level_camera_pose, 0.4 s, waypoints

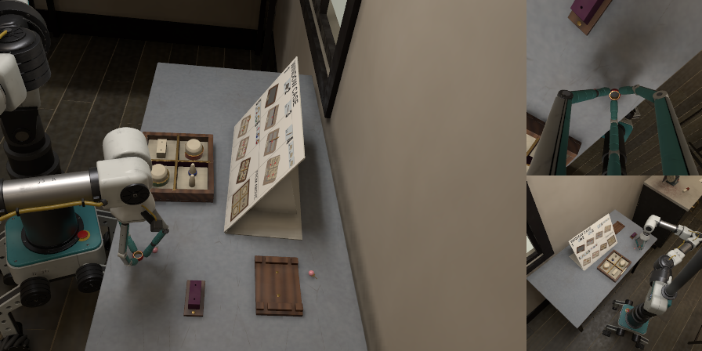R -176 856 630, 0 100 0, -97 0 -25, 19, tips 0 -15 199, 14 8 199, -14 8 199. Base. Camera 1707, 8 68 73, 99 -12 0
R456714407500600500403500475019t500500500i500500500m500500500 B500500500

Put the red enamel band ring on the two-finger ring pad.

R462700423500600500401500484004t500506498i492496498m507496497
